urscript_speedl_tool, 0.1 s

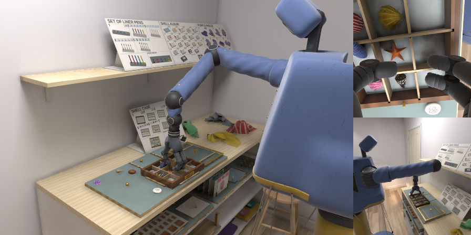R 2 697 1338, -1 100 0, 65 1 -76, 41, tips 0 -32 158, 15 31 161, -15 31 160. Base. Camera 772, 1 30 95, 100 -3 0

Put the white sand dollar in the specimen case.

speedl(in_tool([-0.250, 0.129, 0.008, -0.02, -0.08, 0.38]), a=5)
rq_move(187)
set_thumb([0.000, 0.000, 0.000])
set_index([0.000, 0.000, 0.000])
set_middle([0.000, 0.000, 0.000])
set_base([0.000, 0.000, 0.00])
